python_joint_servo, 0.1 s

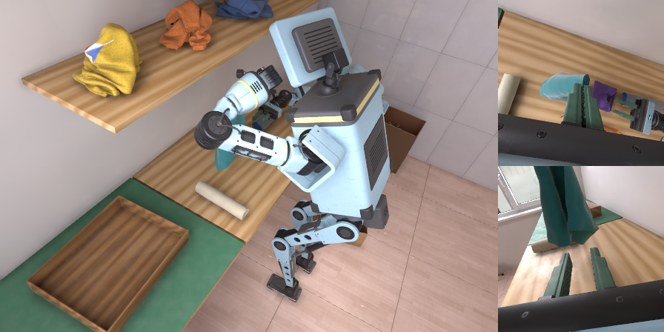R joints 51 54 -45 119 -55 33 108, 426 -89 175, 17 98 -13, 99 -17 0, 27. L joints 139 40 -77 135 84 -93 98, 418 112 383, 59 -13 -79, -1 -99 16, 2. Torso joints 398. Base. Camera -139 1115 1149, 31 -65 -69, -85 -51 10
right.servo_j([0.896, 0.941, -0.780, 2.075, -0.963, 0.580, 1.883])
right.gripper.move(0.027)
left.servo_j([2.433, 0.697, -1.336, 2.359, 1.468, -1.623, 1.718])
left.gripper.move(0.002)
torso.move(0.398)
base.move(0.000, 0.000, 0.000)

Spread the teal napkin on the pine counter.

left.gripper.move(0.005)
